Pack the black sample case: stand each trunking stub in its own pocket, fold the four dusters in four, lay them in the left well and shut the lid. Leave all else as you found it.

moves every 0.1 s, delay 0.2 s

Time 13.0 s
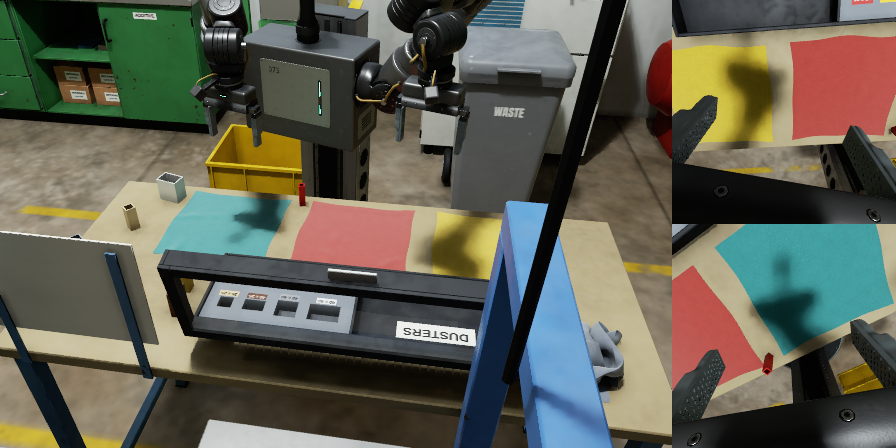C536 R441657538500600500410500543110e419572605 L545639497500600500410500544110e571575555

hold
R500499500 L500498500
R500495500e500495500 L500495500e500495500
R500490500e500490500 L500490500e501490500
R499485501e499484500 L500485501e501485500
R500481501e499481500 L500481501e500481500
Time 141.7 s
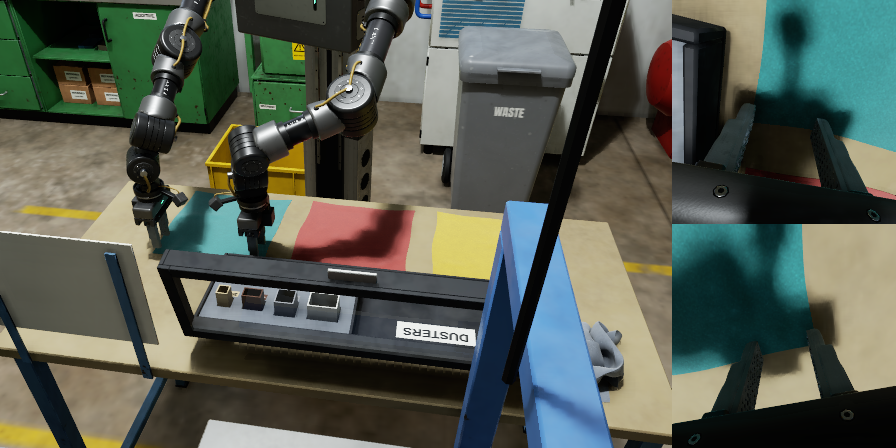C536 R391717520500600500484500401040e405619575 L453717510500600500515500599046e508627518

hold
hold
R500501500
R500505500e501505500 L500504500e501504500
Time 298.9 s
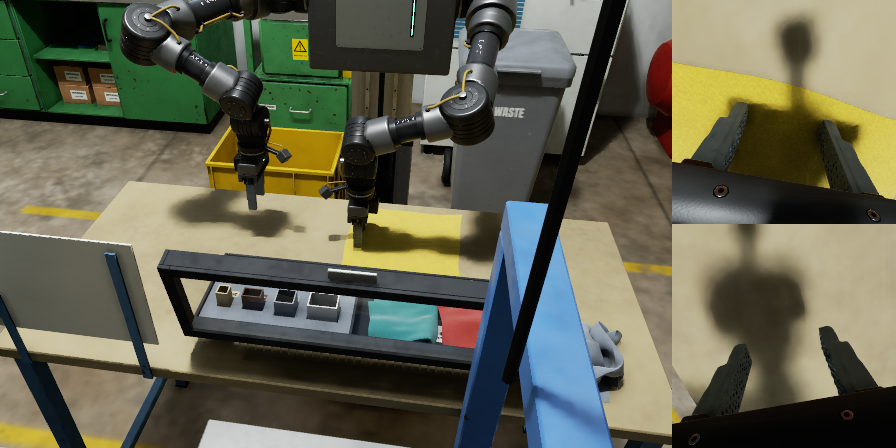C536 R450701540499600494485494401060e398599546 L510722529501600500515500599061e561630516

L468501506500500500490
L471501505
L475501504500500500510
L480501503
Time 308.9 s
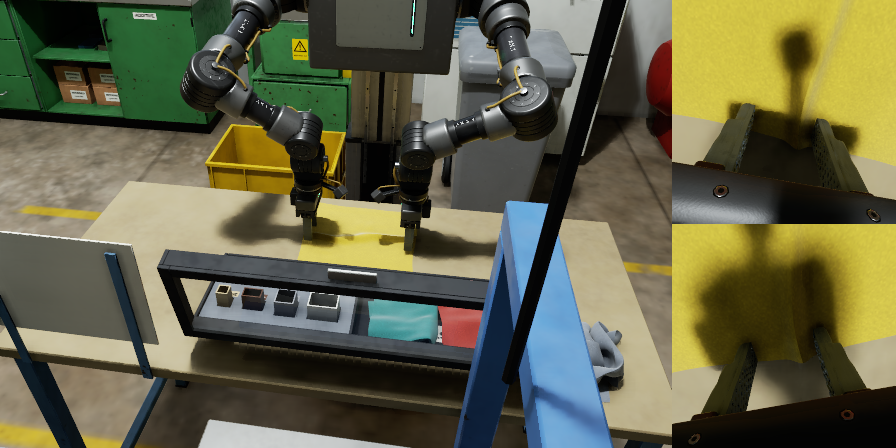C536 R483722534500600500485500401050e432618530 L545722524500600500515500599050e596624508

L500503500
R500502500
hold
R500503500 L500502499
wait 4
L500503500
R500502500
hold
R500503500 L500502499
hold
hold
hold
L500503500
hold
hold
R500502500 L500502500
hold
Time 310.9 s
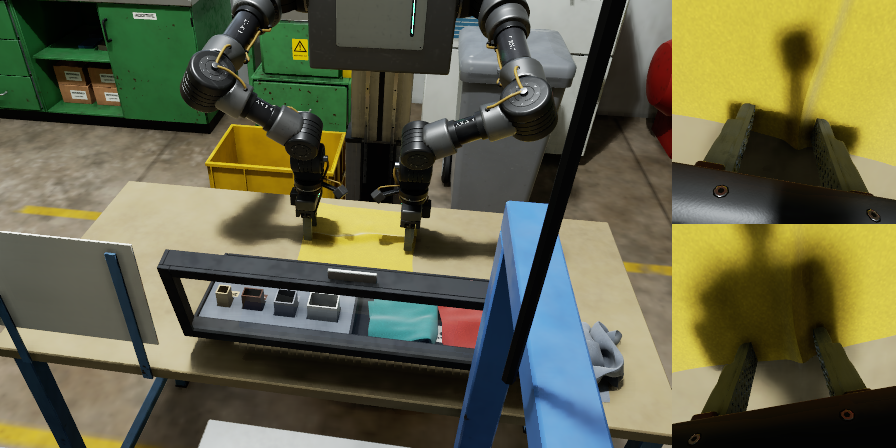C536 R483722534500600500485500401050e432618530 L545722524500600500515500599050e596624508

R500503500
hold
hold
L500503499
R500502500
hold
R500503500
L501502500
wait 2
R500503500500500500495 L500503499500500500495
R500502500
hold
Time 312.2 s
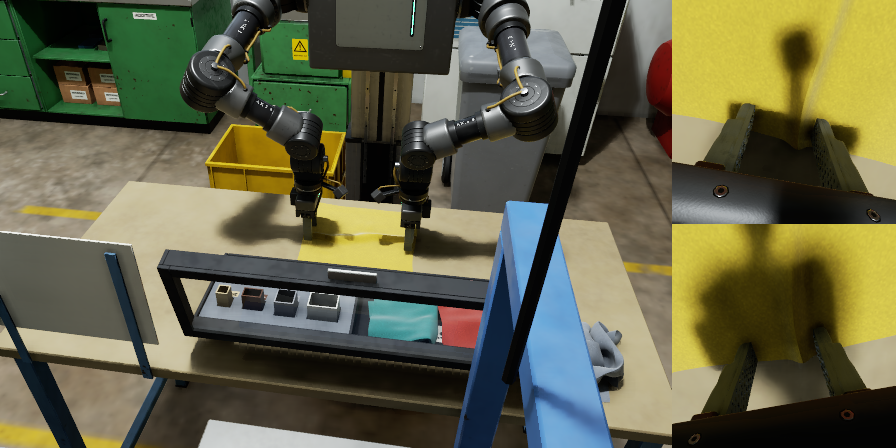C536 R483722534500600500485500401050e432618530 L545722524500600500515500599050e596624508

R500503500 L500502500
hold
hold
L500503500
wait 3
L501502500
hold
R500502500
L500503499
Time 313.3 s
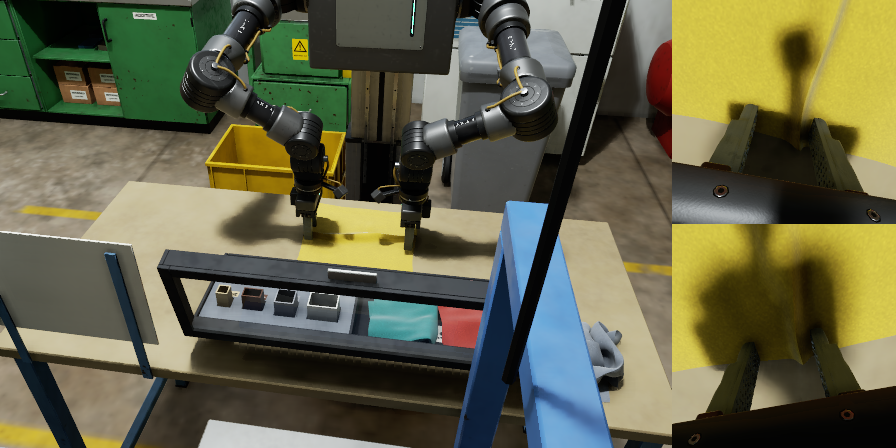C536 R483722535500600500485500401045e432618530 L545722524500600500515500599045e596624508

hold
R500503500
L500502500
hold
hold
L500503500
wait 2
R500502499
L500502500
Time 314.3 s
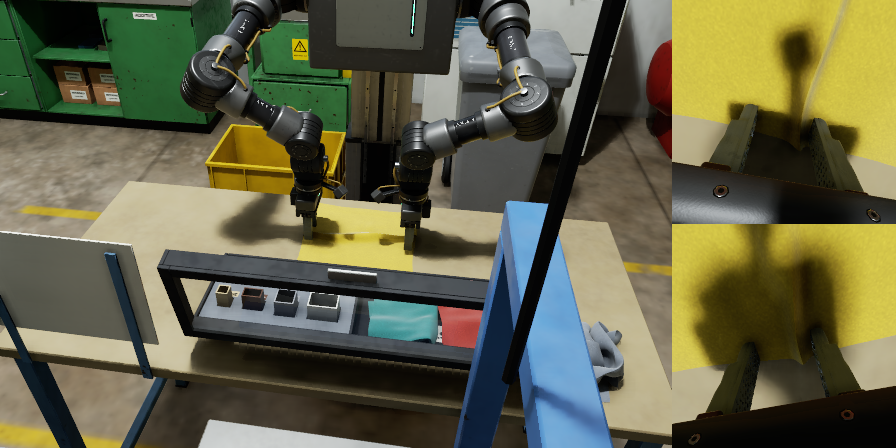C536 R483722534500600500485500401045e432618530 L545722524500600500515500599045e596624508

R500503500
hold
hold
L500503500
R500502500
hold
R500503500
L500502500
hold
hold
L500503500
R500502500
hold
R500503500 L500502500
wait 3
R500502500 L500503500
hold
R500503500
hold
L500502500
hold
hold
L500503500
R500502500
R500502500500500500495 L500502500500500500495
hold
R500503500
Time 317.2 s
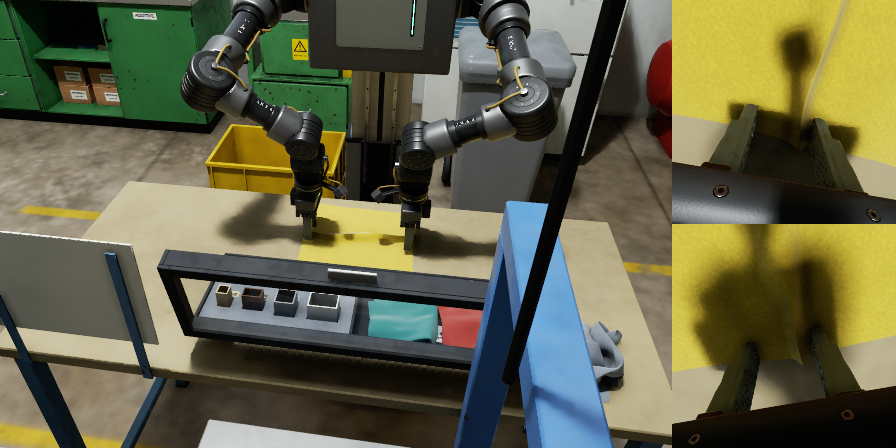C536 R483722534500600500485500401045e432619530 L545722524500600500515500599045e596625508

L500503500
hold
hold
hold
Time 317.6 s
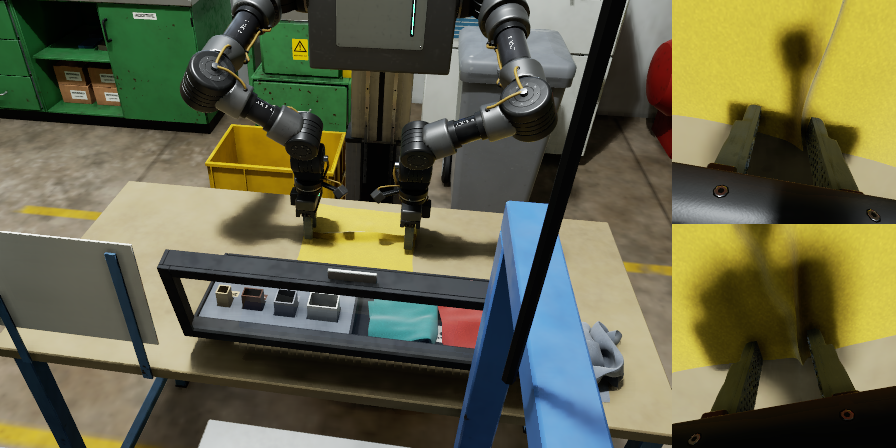C536 R483722534500600500485500401040e432619530 L544722524500600500515500599040e596625508

R500502500 L500502499
hold
R500503500
L501503500
hold
hold
R500502500 L500502500
hold
R500503500
L501503500
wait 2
R500502500
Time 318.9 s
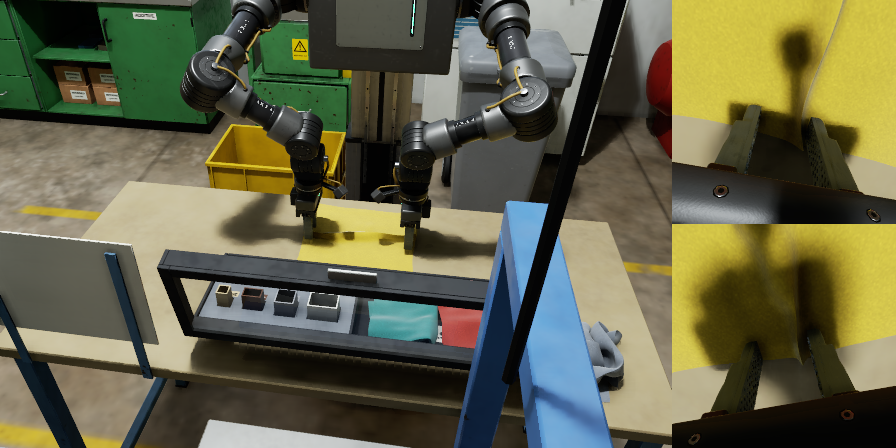C536 R483722534500600500485500401040e432619530 L544722524500600500515500599040e596625508

hold
R500503500 L500502500
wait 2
L501503500
R500502500
hold
R500503500
hold
L500502500
hold
L500503499
R500502500
hold
L501502500
R500503500
hold
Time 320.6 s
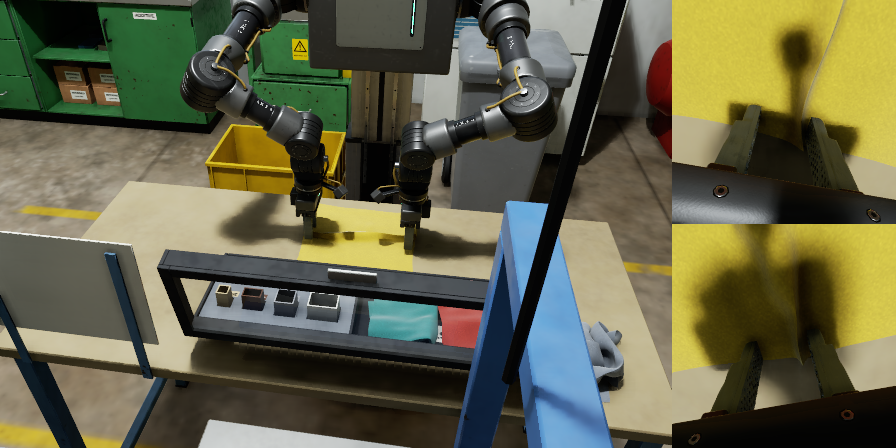C536 R483722534500600500485500401040e432619530 L545722524500600500515500599040e596625508

L500503500
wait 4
R500502500
hold
R500503500 L501502500
hold
hold
R500502500 L500503500
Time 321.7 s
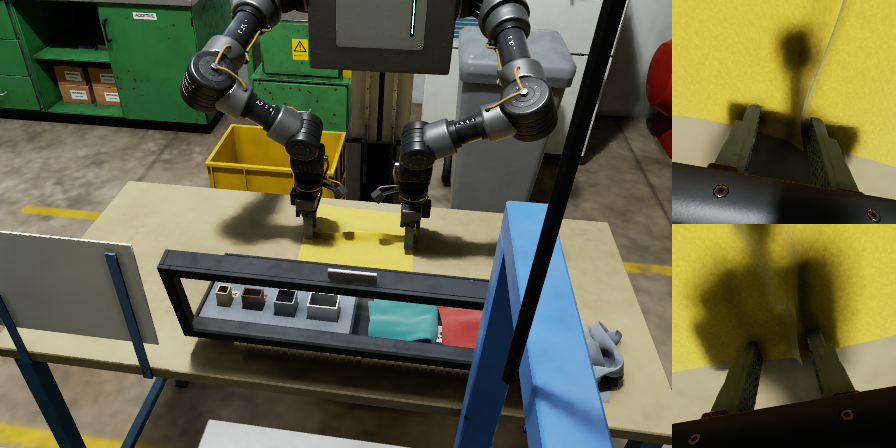C536 R483722534500600500485500401040e432619530 L544722524500600500515500599040e596625508

hold
R500503500
R500503500500500500495 L500502500500500500495
hold
L500503500
hold
R500502500
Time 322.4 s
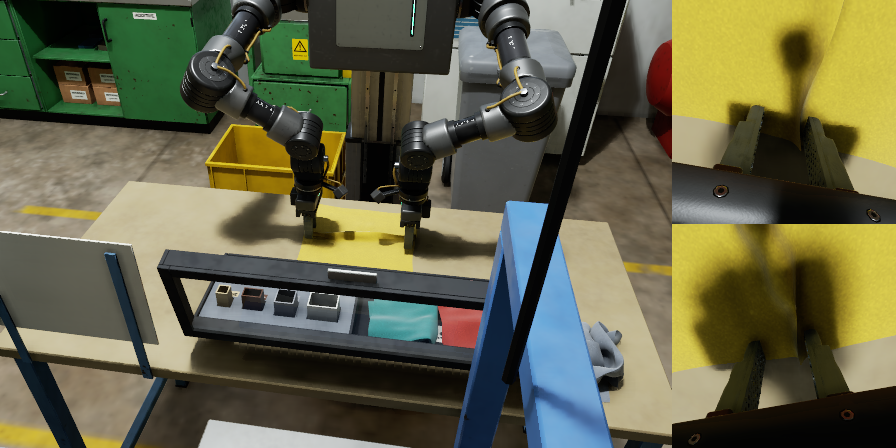C536 R483722534500600500485500401035e432619530 L544722524500600500515500599035e596625508

hold
R500503500
L501502499
hold
hold
L500503500
R500502500
hold
R500503500
L500502500
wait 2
L500503500
hold
R500502500
hold
R500503500 L500502500
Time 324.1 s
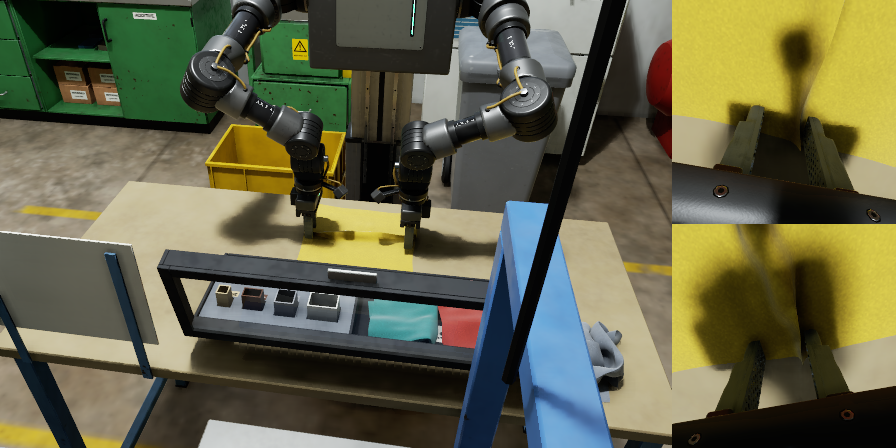C536 R483722535500600500485500401035e432619530 L544722524500600500515500599035e596625508

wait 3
L500503500
R500502500
hold
R500503500
L500502500
hold
hold
L500503500
R500502500
hold
R500503500
L500502500
hold
hold
L500503500
R500502500
hold
R500503500
L500502500
hold
hold
L500503500
R500502500
hold
R500503500
R500503500500500500495 L500502500500500500495
hold
hold
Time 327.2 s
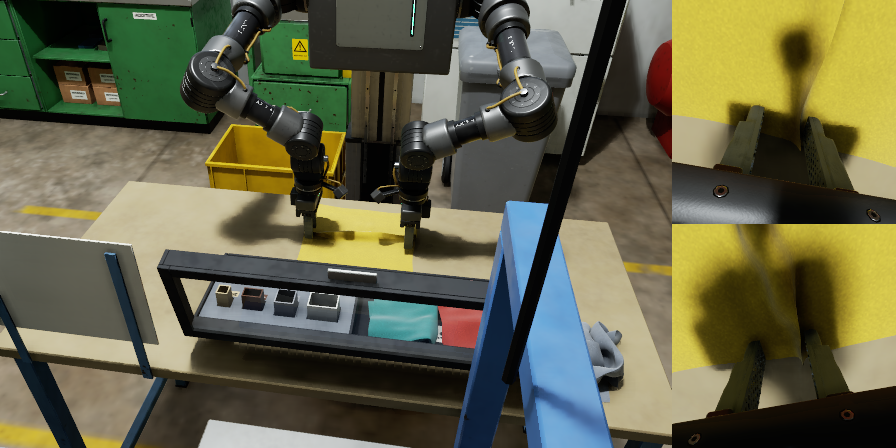C536 R483722534500600500485500401035e432619530 L544722524500600500515500599031e596625508

hold
R500502500 L500503499
hold
hold
R500503499
L501502500
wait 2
L500503500
R500502500
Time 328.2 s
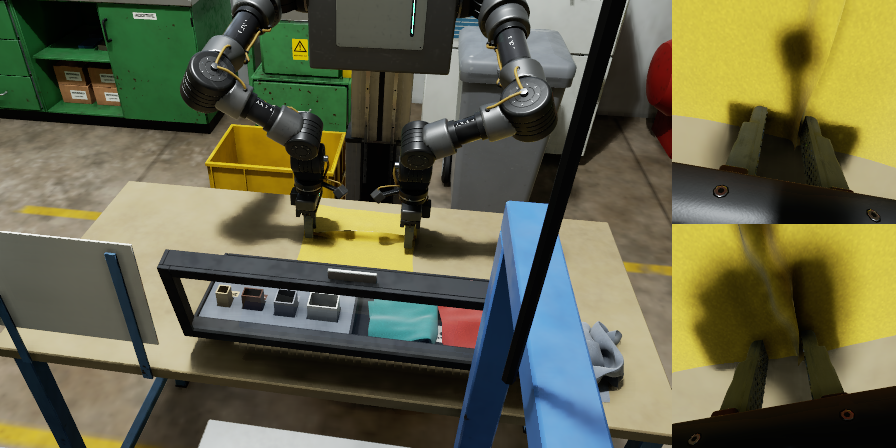C536 R483722534500600500485500401030e432619530 L544722524500600500515500599030e596625508

hold
R500503500
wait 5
L500502499
R500502500
hold
L501503500
R500503500
L501502500
hold
L500503500
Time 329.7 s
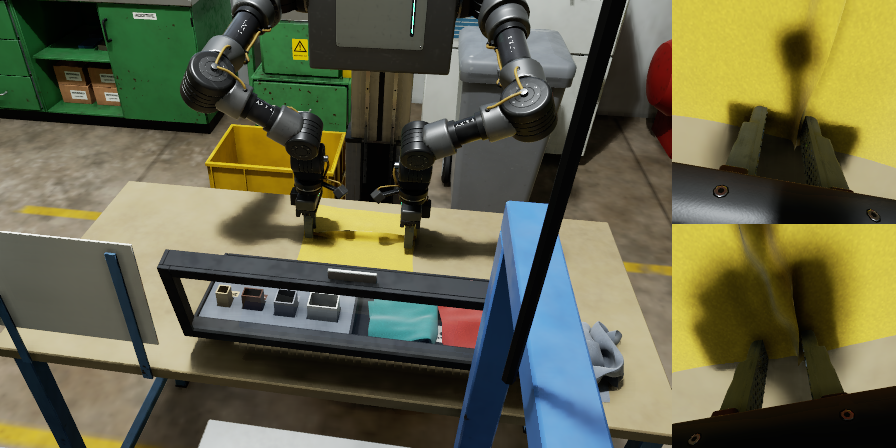C536 R483722534500600500485500401030e432619530 L544722524500600500515500599030e596625509

hold
hold
R500502500
hold
R500503500
L501502500
hold
hold
L500503500
R500502500
hold
R500503500
hold
hold
L500502500
hold
hold
R500502500 L500503500
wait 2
R500503500
L501502500
R500503500501500500495 L500502500500500501495
L500503500
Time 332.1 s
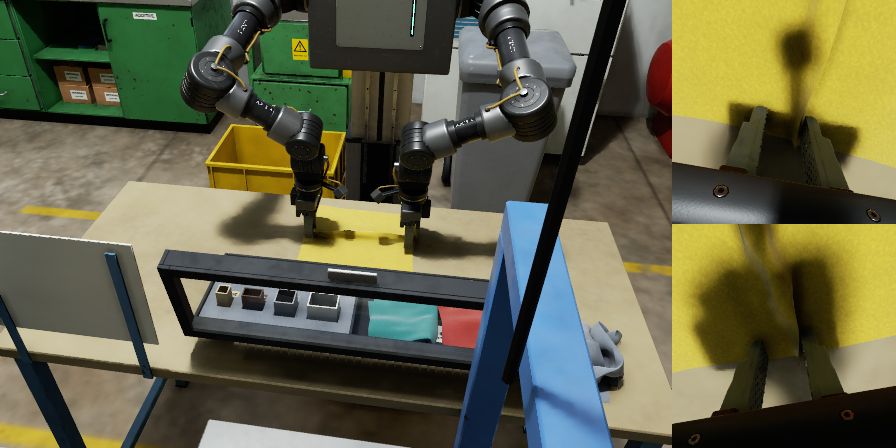C536 R483722534500600500485500401030e432619530 L545722524500600500515500599030e596625509

R500503500500500500495
R500502500500500500497
hold
R500503500 L501502499
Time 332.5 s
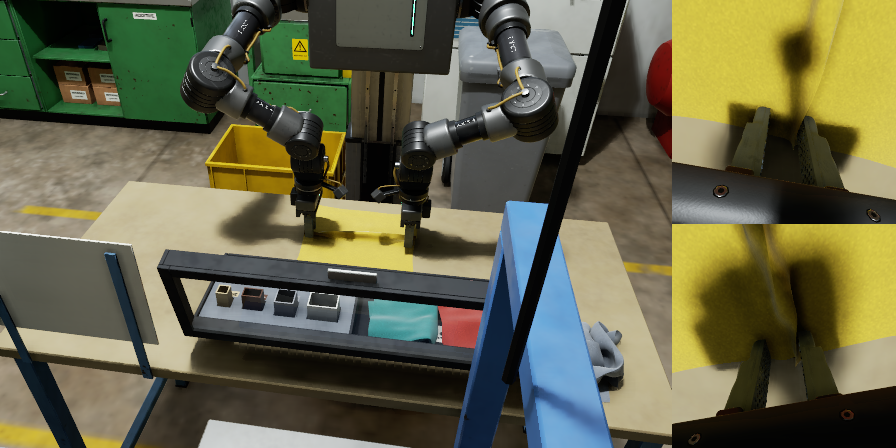C536 R483722534500600500485500401023e432619530 L544722524499600500515500599025e597625509

hold
hold
L500503500
R500503500500501500503
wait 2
R500502500500500500497
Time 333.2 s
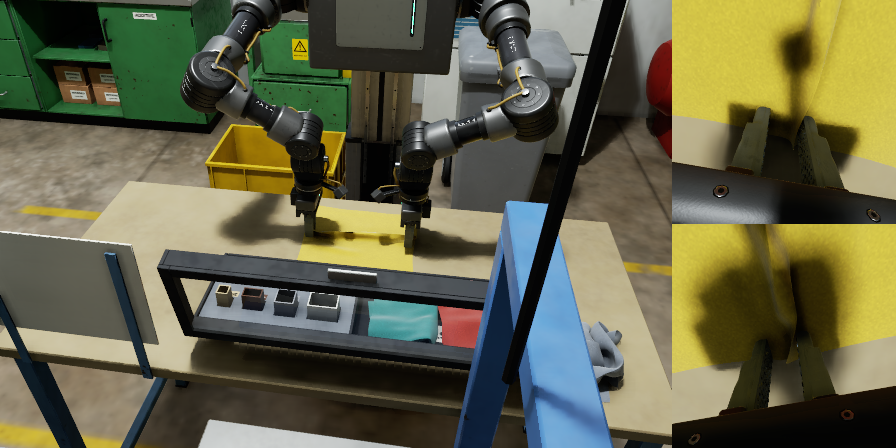C536 R483722534500600500484500401024e432619530 L544722524499600500515500599025e597625509

hold
R500503500
L500502500
hold
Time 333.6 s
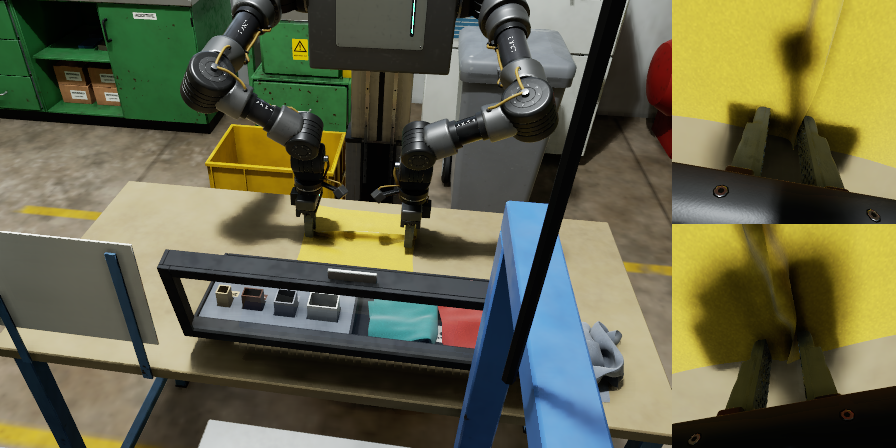C536 R483722534500600500484500401023e432619530 L544722524499600500515500599025e597625509

hold
L500503500
R500502500500500500503
hold
R500503500
R500503500501500500497 L500502500
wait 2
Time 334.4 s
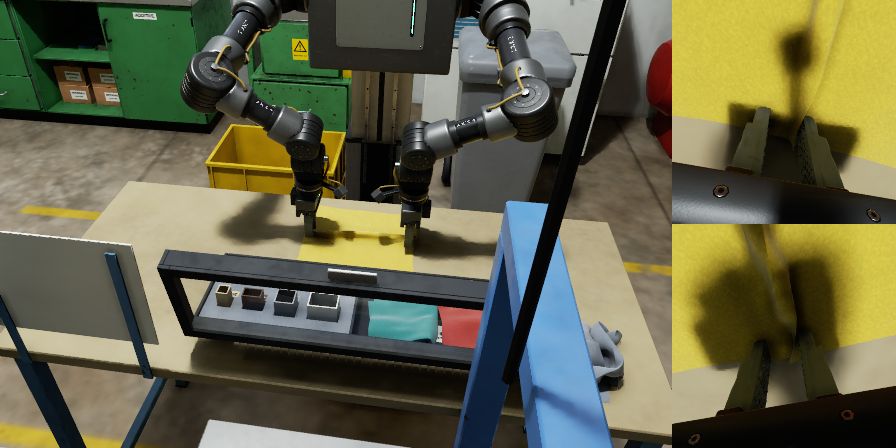C536 R483722534500600500484500401026e432619530 L544722524500600500515500599025e597625509

L500503500
R500502500
hold
R500503500
R500503500500500500503
L500502500
hold
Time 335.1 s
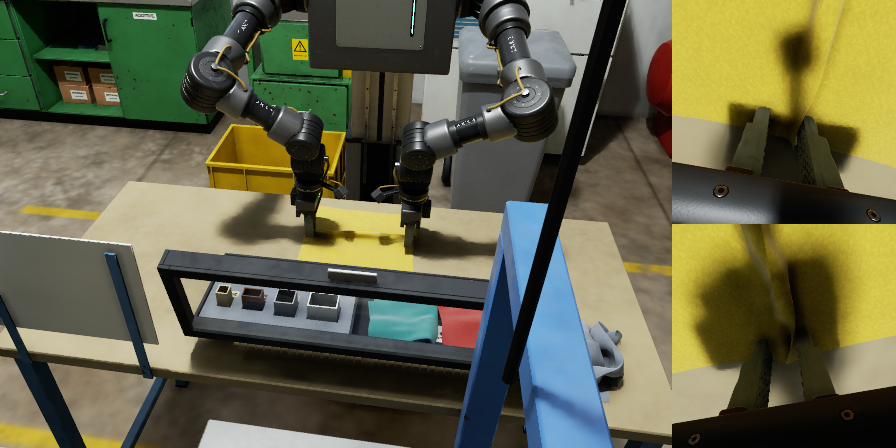C536 R483722534500600500484500401023e432619530 L544722524500600500515500599025e597625509

R500502500500500500497 L500503499
hold
R500503500
hold
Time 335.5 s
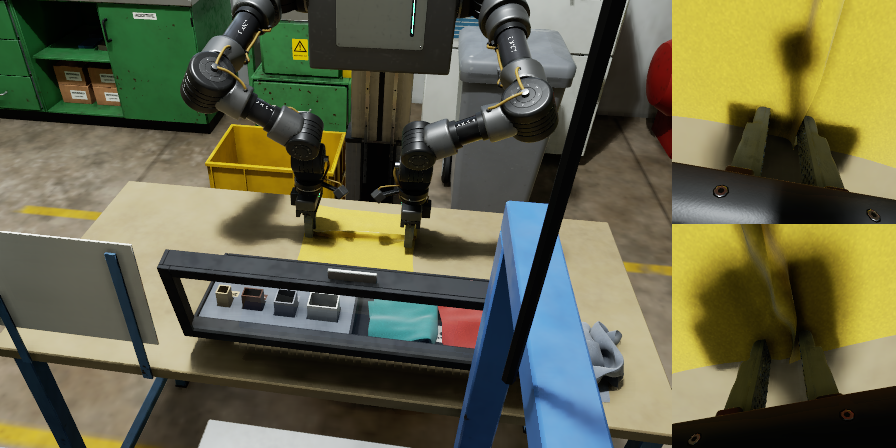C536 R483722534500600500484500401023e432619530 L544722524500600500515500599025e597625509

L500502500
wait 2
R500503500500500500503 L500503500
hold
R500502500
R500503500500500499497
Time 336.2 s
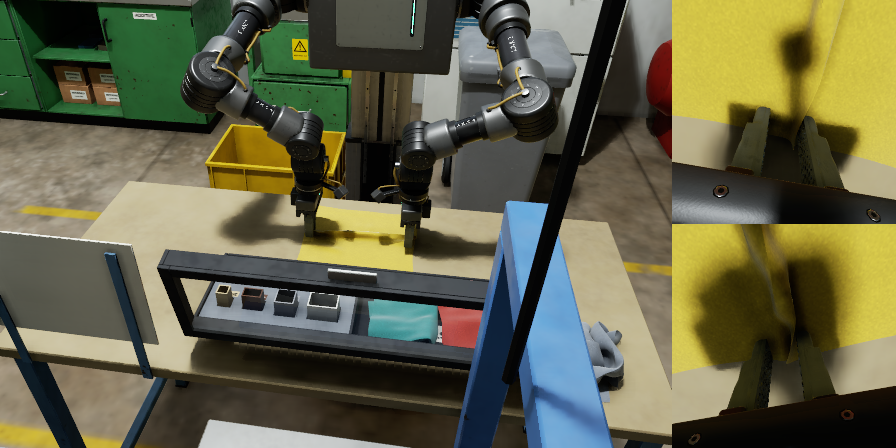C536 R483722534500600500484500401026e432619530 L544722524499600500515500599025e597625509

hold
L500502500
hold
R500502500 L500503499
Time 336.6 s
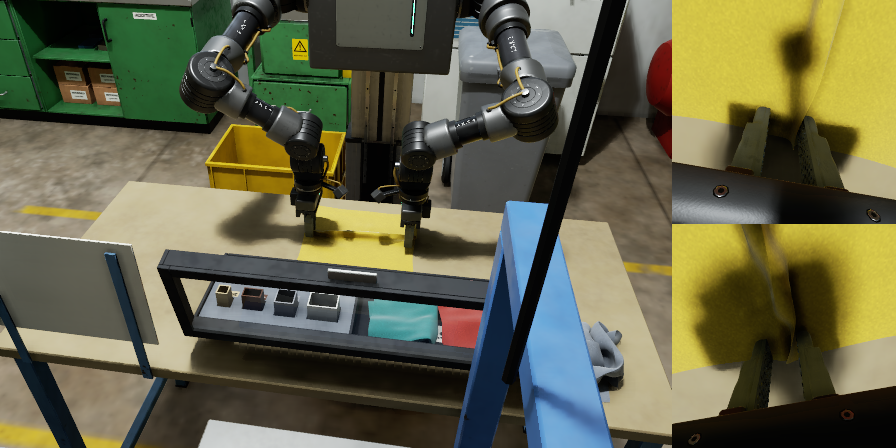C536 R483722534501600499484500401023e431619530 L544722524500600500515500599025e597625509

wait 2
R500503500501500500503
R500503500501500500497 L501502500500500500495
hold
L500503499
L500503499500500500497
L500503500500500500490
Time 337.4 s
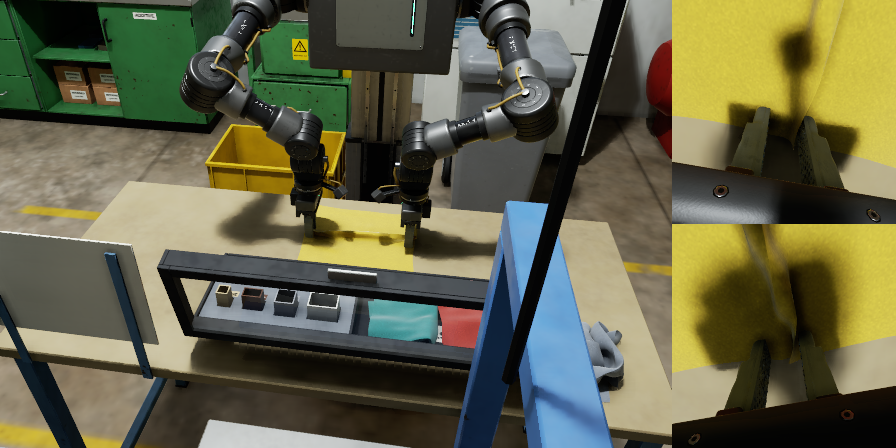C536 R483722534500600500485500401026e431619530 L545722524499600500515500599021e597625509

hold
L500502500500500500509
hold
R499502500
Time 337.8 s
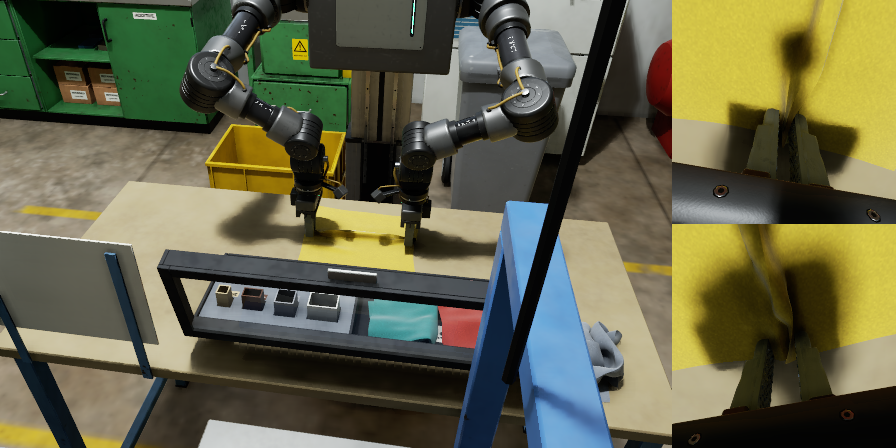C536 R483722534500600500485500401020e431619530 L545722524500600500515500599011e597625509

hold
R500503500500500500495 L500503500500500500495
hold
hold
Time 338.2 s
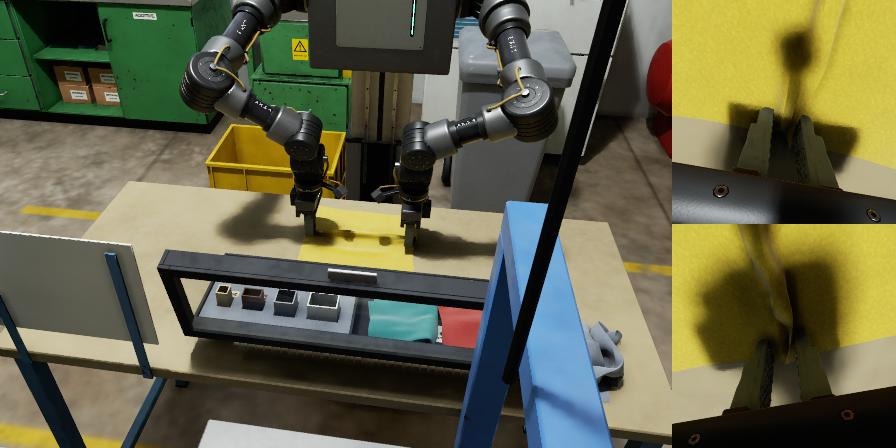C536 R483722534500600500485500401019e431619530 L544722524500600500515500599020e597625509

L500502500
R499502500500500500492 L500502500500500500493
R500503500500500500492 L500503500500500500493
R500503500500501500495 L500503500500500500495
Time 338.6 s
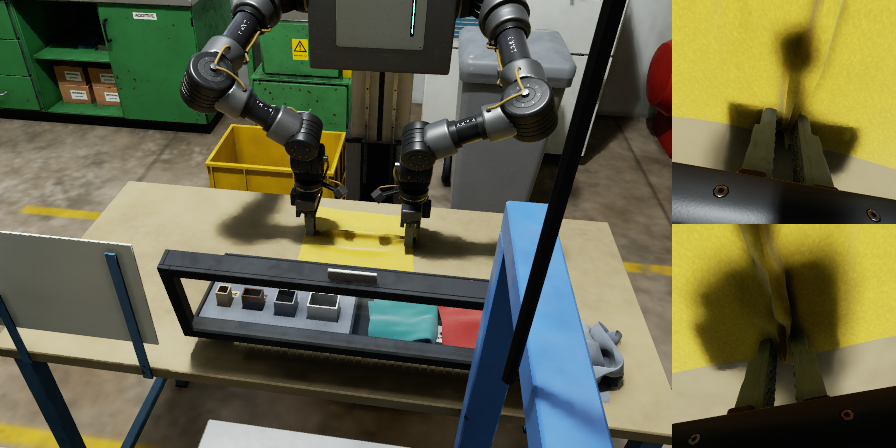C536 R483722534500600500485500401004e431619530 L544722524500600500515500599006e597625509

hold
R499502500501500500500
hold
R499503500 L501502500
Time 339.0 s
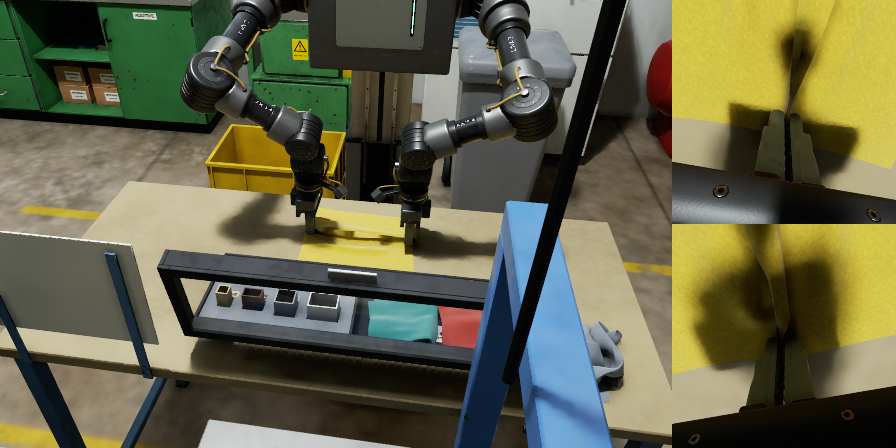C536 R483722534500600500484500401002e431619530 L544722524500600500515500599002e597625509

hold
hold
L501503500
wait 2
R499500500499500501500 L500500499
R499497500 L500497499499500500500
R500492499498500501500 L500492499498501500500
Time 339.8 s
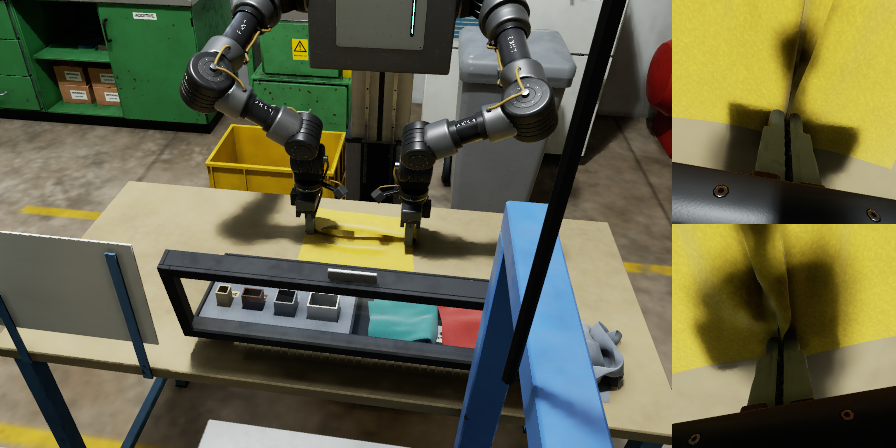C536 R483722534501600500485500401002e431619530 L544722524499600500515500599002e597625509

R500487499497500501500 L500487499497501500500
R500485498496500501500 L500485498497500500500
R500485497496500501500 L499485497496500500500
R499484494495500501500 L499484494495500500500
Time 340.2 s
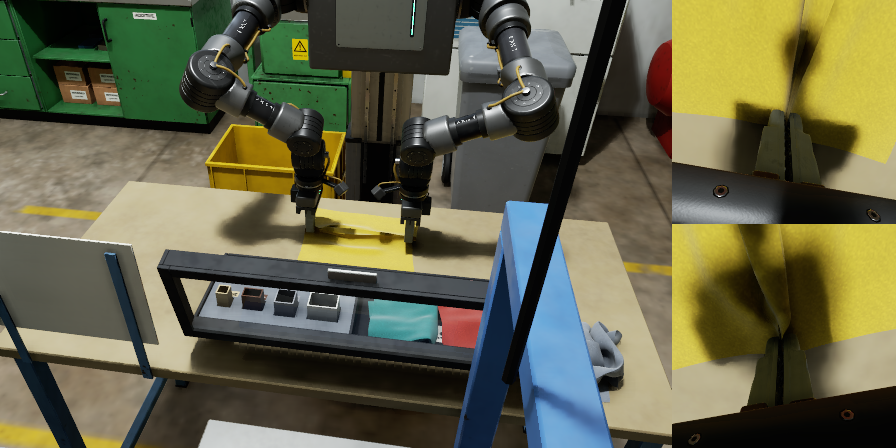C536 R483718534499600497485496401002e432616529 L544718524499600497516503599002e597622508

R499482491493500501500 L498482491493500501500e492480494
R498481489492500501500 L498481490492500501500e489475493
R499481489491500501500 L498480489491500501500e490477494
R498480489491500502500 L498480489492500501500e492480496
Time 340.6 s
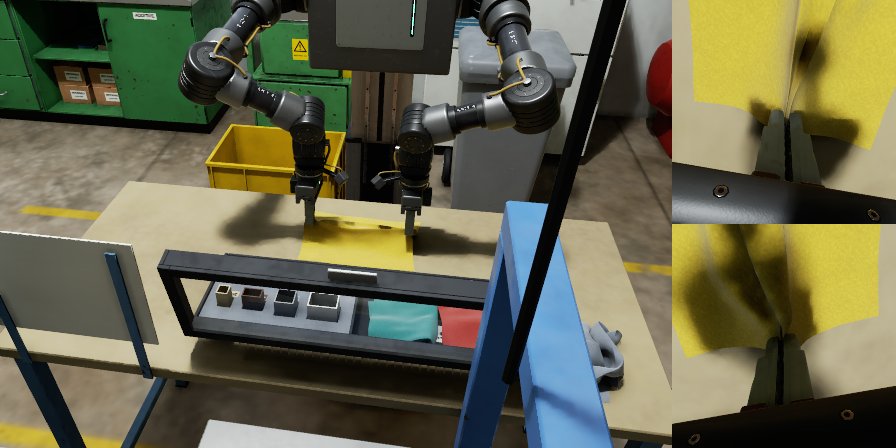C536 R483710530498599487485487402002e432611527 L544710520498599487515513598002e594615505

R498481489492500502500 L499481488492500501500e490477496
R498483486493500502500 L499483486492500501500e488474496
R498485483493500501500 L498485484493500501500e492478497
R497486481494500501500 L496486481495500501500
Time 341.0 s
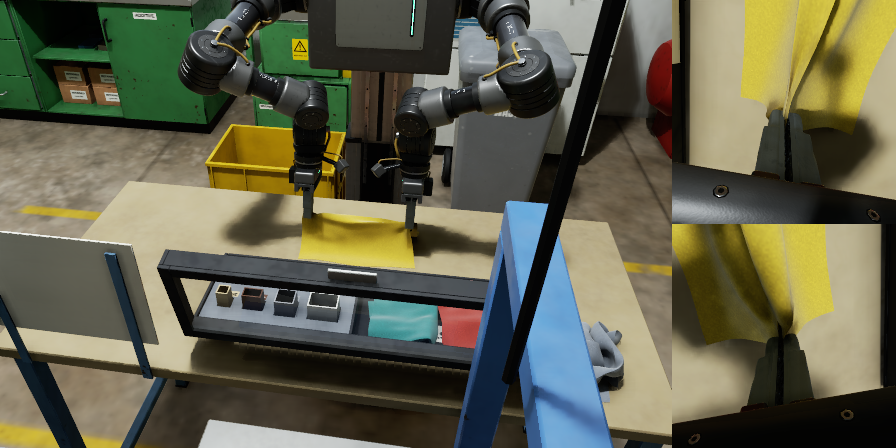C536 R482703526496597477485476404002e434605526 L543703516497597477515524596002e590605503

R496487480495500501500 L497487480496500500500
R497487479495500501500 L497487479495500500500
R497487479495500501500 L497487479495500501500
R496487479495500501500 L496487479495500501500
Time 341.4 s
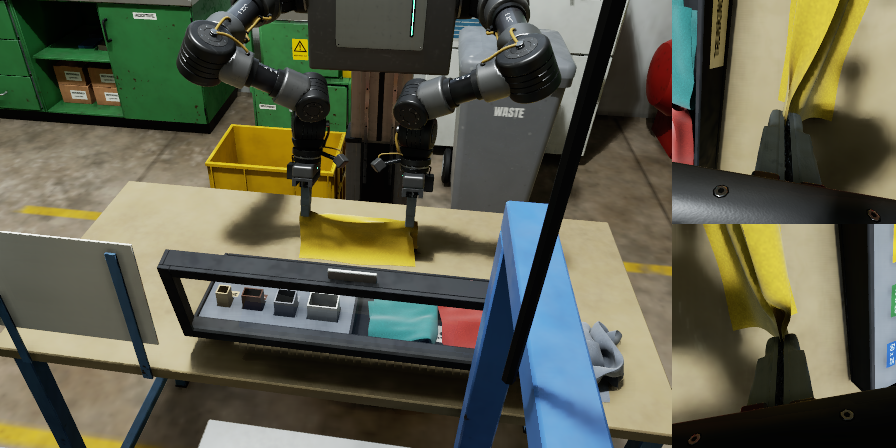C536 R481696517495595468486468406002e434600525 L542696507496595469515532594002e590599503

R496487480495500501500e498488500 L496487480495500501500
R497490484496500500500e498488500 L497490484496500501500
R498492488497500500500e497493500 L498492487497500501500
R499496494e498499501
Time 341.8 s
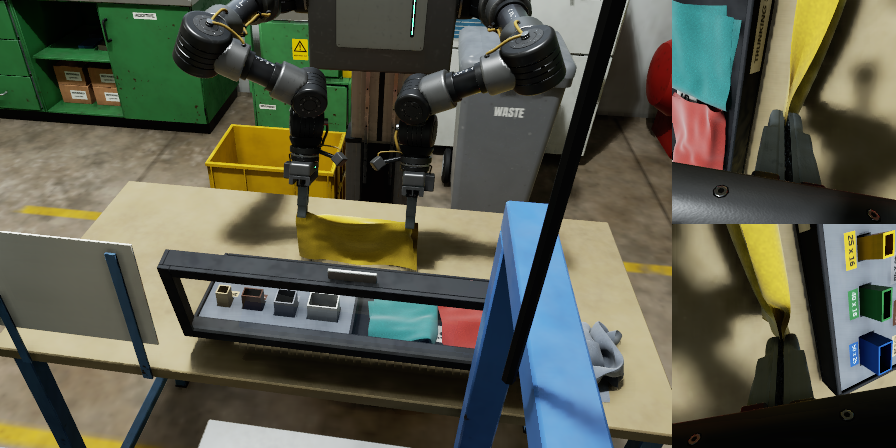C536 R479691509494592462486462409002e433595525 L540691499495593463514538592002e591596503

Re500498499
L500500500
R500500500
hold
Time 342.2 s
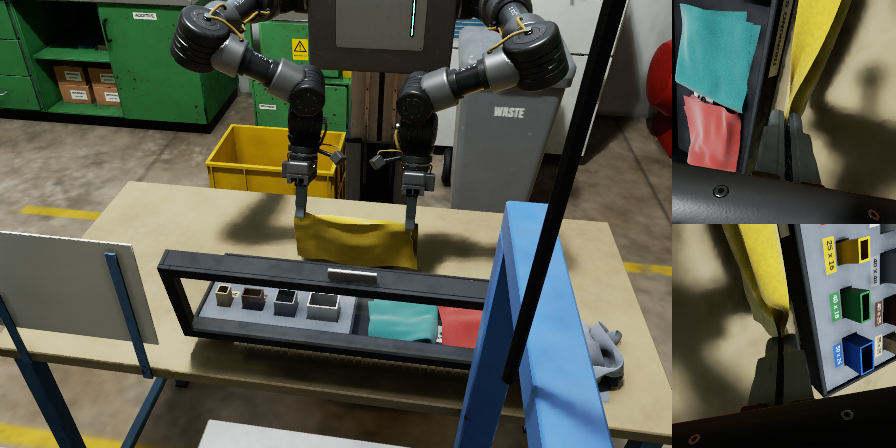C536 R479690507494592461486461409002e432594525 L540690497494592462514539591002e592595503

hold
hold
hold
hold
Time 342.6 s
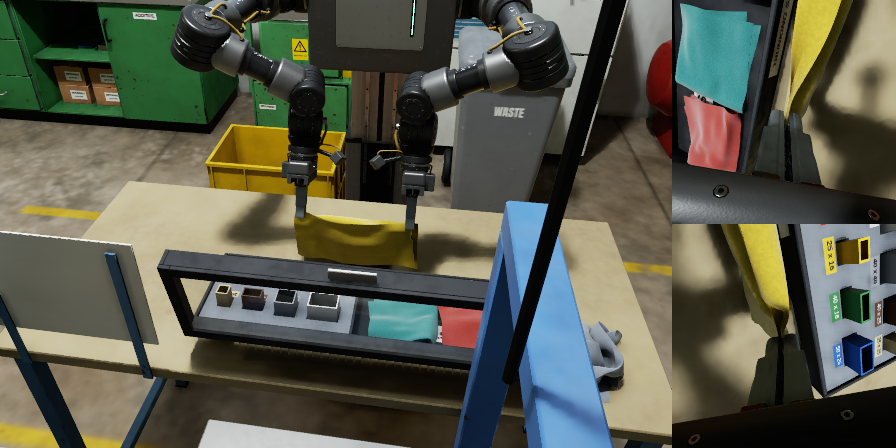C536 R479690507494592461486461409002e432594525 L540690497494592462514539591002e592595503

hold
hold
hold
hold
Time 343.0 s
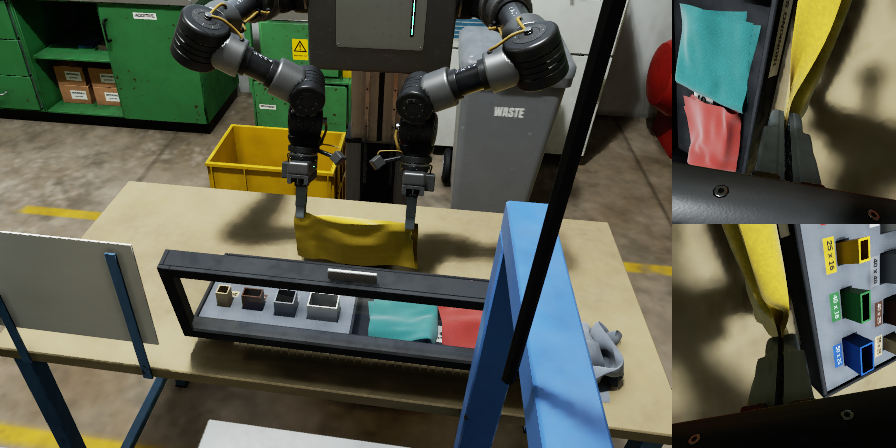C536 R479690507494592461486461409002e432594525 L540690497494592462514539591002e592595503

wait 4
L501500501
hold
R499500501
L501500501
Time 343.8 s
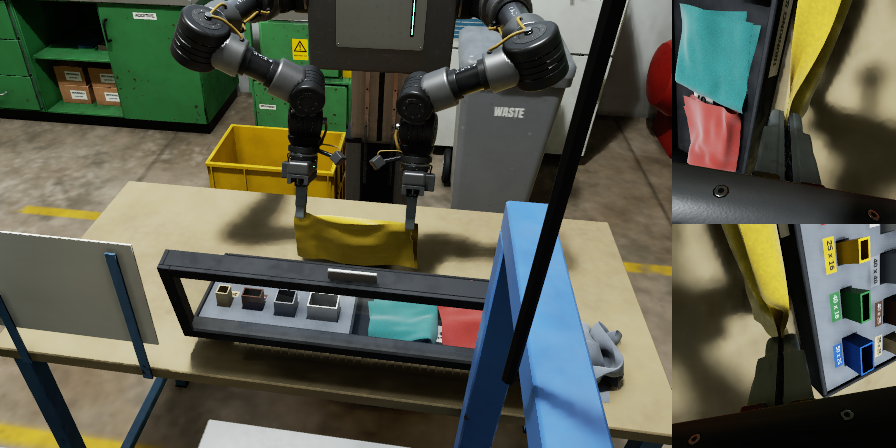C536 R479690507494592461486461409002e432594525 L540690497494592462514539591002e592595503

R499501501
L501501501
R500500501
L501500500
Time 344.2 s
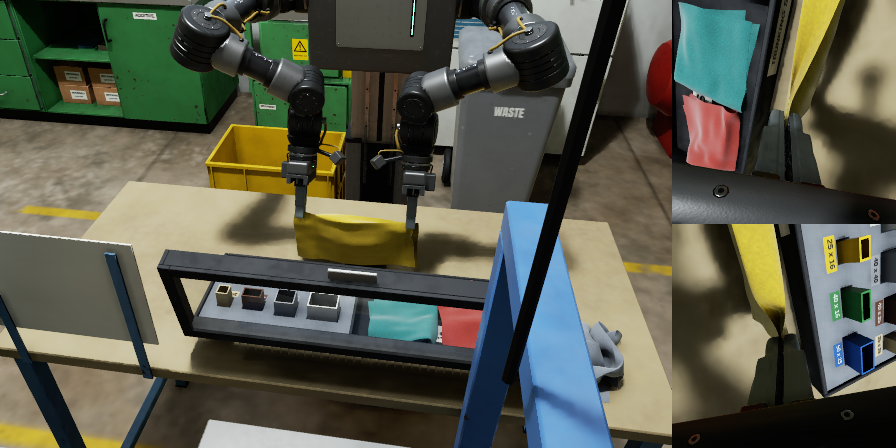C536 R479691508494592461486461409002e432595526 L540690497494592462514539591002e592595503

hold
hold
hold
hold
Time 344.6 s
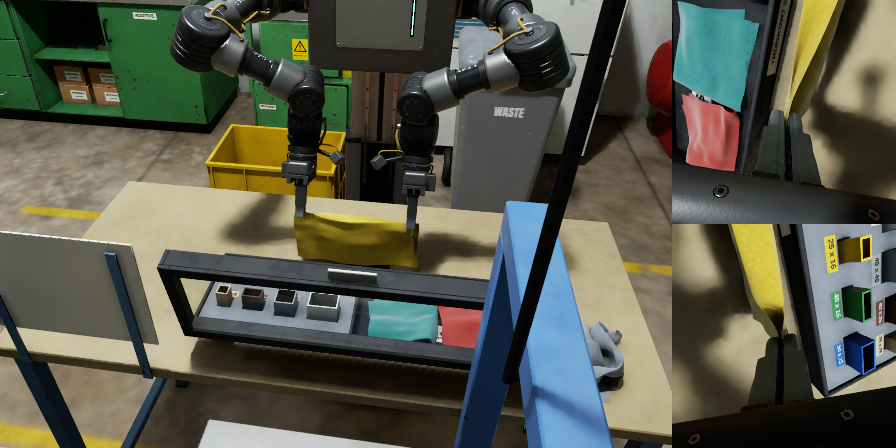C536 R479690508494592461486461409002e432594526 L541691498494592462514539591002e592595503

hold
L501500500
hold
hold
hold
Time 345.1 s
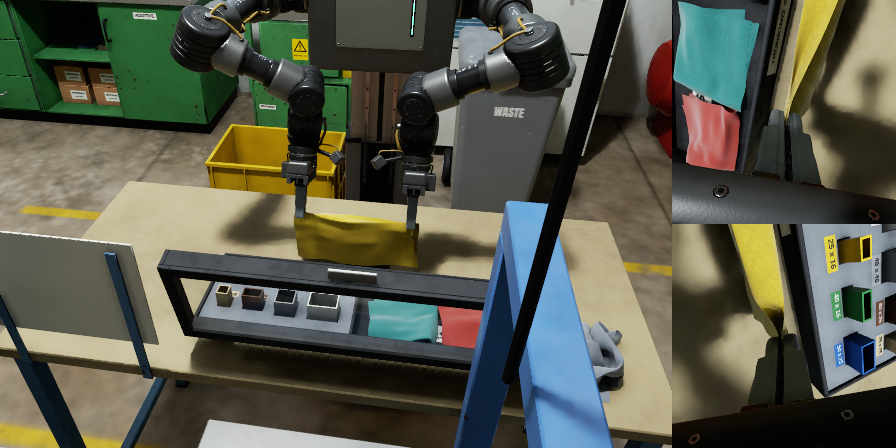C536 R479690508494592461486461409002e432594526 L541691498494592462514539591002e593595503

hold
R500502504 L501502503499500500500
R500504508499500500500 L502504507
R501507512498500501500 L502507512498500500500
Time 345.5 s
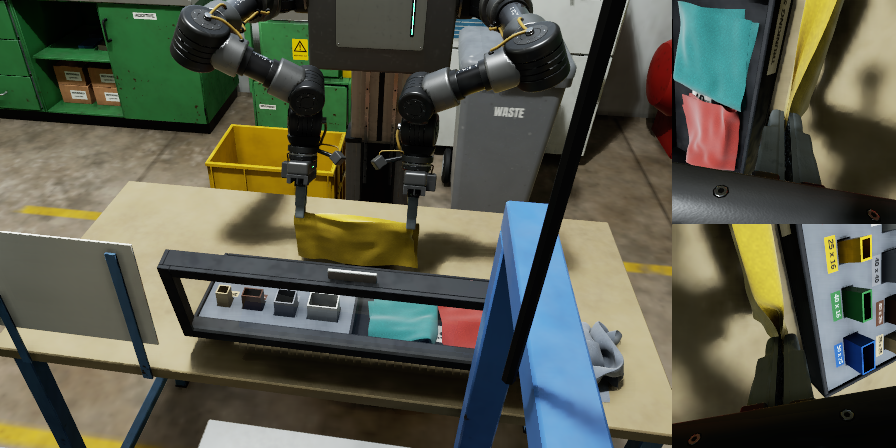C536 R479691508494592461486461409002e432595525 L541691498494592461514539591002e592596503

R502509515497501501500 L503508515497500500500
R502510517497501501500 L503509517497500500500
R502509518497500501500e519505495 L504509517497500500500e483507500
R503508518e524500493 L503509518497500500500e477501501
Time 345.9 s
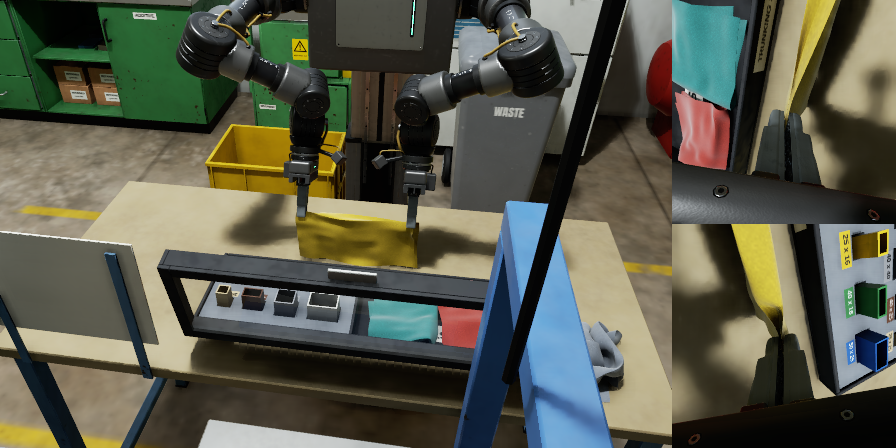C536 R480694514493590458486457411002e436599524 L542694504493591458514542590002e589599503

R503508518498500501500e526502494 L503508518e473498501
R502508518498500500500e526506495 L503508518498500500500e476501503
R502509518498500500500e531505495 L503508518498500500500e477507505
R503509517498500501500e535504495 L503509517e474507505
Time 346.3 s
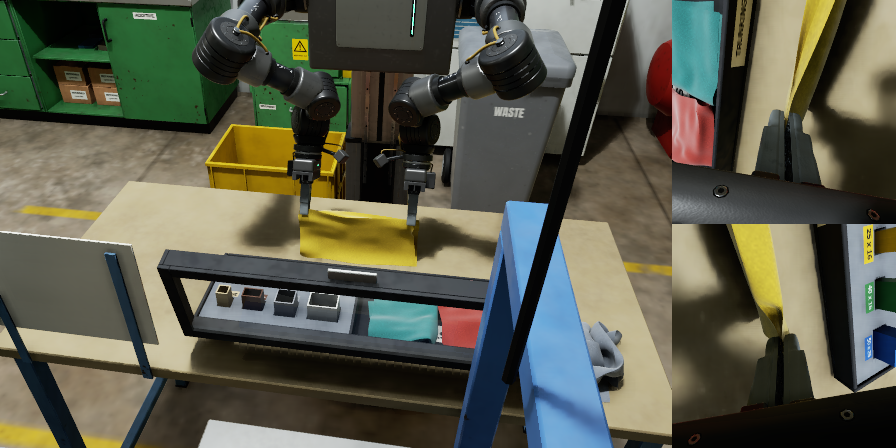C536 R481698522493589455486454412002e446600522 L543698511493589455514545588002e580600504

R503511517e535507497 L504511516e470504507
R502512516e533508498 L504513516499499500500e473507507
R502513516e533509500 L503513515
R502513515e529511501 L503513515
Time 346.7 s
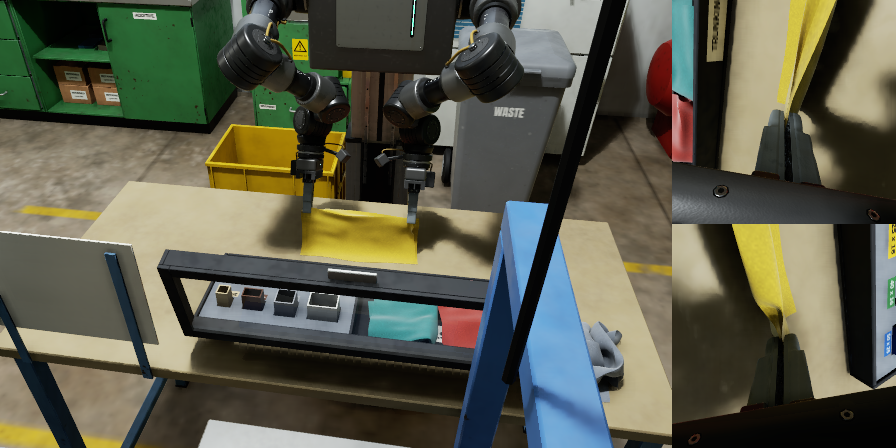C536 R482703529493588453486453413002e460603521 L544703519493588454513547587002e569603506

R502514515e523517503 L503514515
R502515513e518519504 L503515514
R501516513 L502516512
R501517511 L502517511
